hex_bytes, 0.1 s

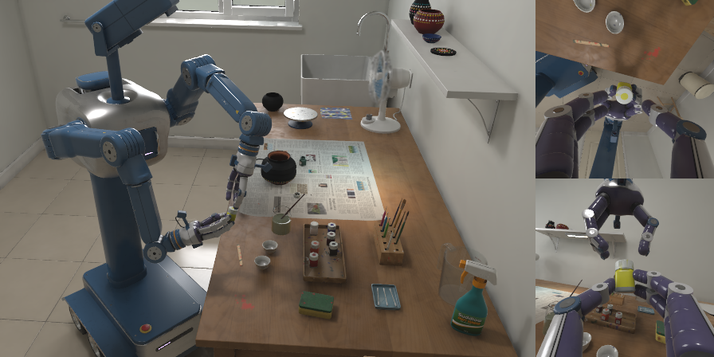R -108 819 1191, 91 -37 15, 9 -18 -98, 19, tips 0 -18 144, 12 18 146, -12 18 146. L -86 760 1203, -26 94 -23, 25 -17 -96, 46, tips 0 32 146, 12 -31 146, -12 -31 147. Camera 1028, 1 50 87, 100 -1 0

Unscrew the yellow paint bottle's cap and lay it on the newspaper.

800800800800800800F6A8008008008008008008008008007FE7FC807800800800A23800800800800800800800800800
